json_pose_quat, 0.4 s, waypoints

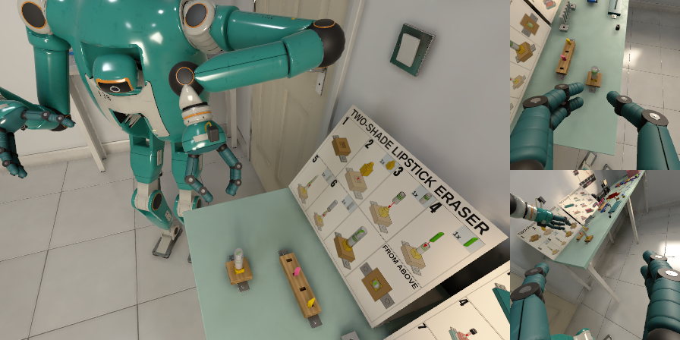R 391 -47 214, 33 89 -32, 80 -44 -41, 126, tips 0 -75 146, 12 74 147, -12 74 147. L 417 371 186, 50 38 -77, 60 -80 -1, 32, tips 0 25 146, 12 -24 147, -12 -24 146. Base. Camera 794 500 615, -73 -11 -68, -18 98 4
{"right": {"position": [0.391, -0.047, 0.214], "rotation": [0.430, -0.754, -0.305, -0.392], "gripper": 0.126, "thumb": [0.000, -0.075, 0.146], "index": [0.012, 0.074, 0.147], "middle": [-0.012, 0.074, 0.147]}, "left": {"position": [0.417, 0.371, 0.186], "rotation": [0.108, -0.894, -0.296, -0.318], "gripper": 0.032, "thumb": [0.000, 0.025, 0.146], "index": [0.012, -0.024, 0.147], "middle": [-0.012, -0.024, 0.146]}, "base": [0.000, 0.000, 0.000]}

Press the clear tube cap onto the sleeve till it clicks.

{"done": true}
